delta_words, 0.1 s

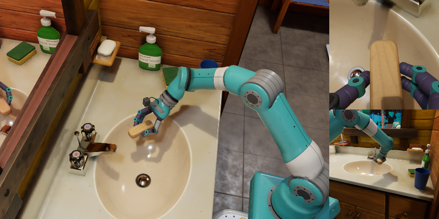R -13 880 642, -60 72 -36, -51 0 86, 28, tips 0 -20 122, 10 22 123, -10 22 123. Camera 1749, 6 77 64, 100 -7 0

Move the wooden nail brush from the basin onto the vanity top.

R left 4 up 10 away 30 cw 9 close 15t500516494i500486496m500487497
